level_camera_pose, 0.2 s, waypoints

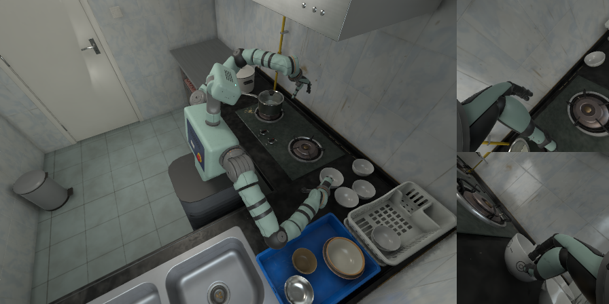R 469 1002 592, 35 86 38, 58 -51 63, 0, tips 12 33 103, 18 43 105, 1 43 105. L 337 658 917, 0 100 0, -90 0 -45, 81, tips 13 10 103, 18 -89 104, 3 -90 105. Base. Camera 1061, -4 77 64, 100 5 0
R617751398535586538558449563000t500500500i500500500m500500500 L584665479500600500410500455081t500500500i500500500m500500500 B500500500

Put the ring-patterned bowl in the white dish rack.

R618746398535586538558449563000t503522489i499485492m503492495
